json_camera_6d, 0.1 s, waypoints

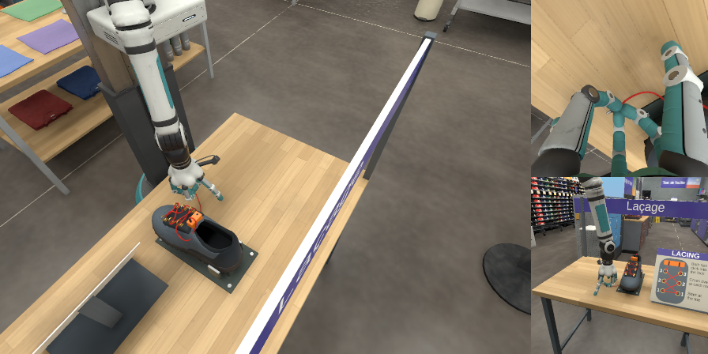R -240 50 986, 4 62 79, -55 67 -50, 1, tips 0 -8 134, 91 -30 145, 6 6 134, -6 7 134, -100 -33 140. Base. Camera 849, 0 -61 -80
{"arm": {"position": [-0.240, 0.050, 0.986], "rotation": [0.835, 0.413, -0.365, -0.550, 0.669, -0.500], "gripper": 0.001, "thumb": [0.000, -0.008, 0.134], "index": [0.091, -0.030, 0.145], "middle": [0.006, 0.006, 0.134], "ring": [-0.006, 0.007, 0.134], "little": [-0.100, -0.033, 0.140]}, "base": [0.000, 0.000, 0.000]}

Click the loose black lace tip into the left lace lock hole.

{"arm": {"position": [-0.225, 0.030, 0.963], "rotation": [0.780, 0.385, -0.493, -0.601, 0.680, -0.420], "gripper": 0.000, "thumb": [0.000, 0.000, 0.128], "index": [0.090, -0.030, 0.145], "middle": [0.000, 0.000, 0.128], "ring": [-0.001, 0.001, 0.129], "little": [-0.100, -0.033, 0.140]}, "base": [0.000, 0.000, 0.001]}
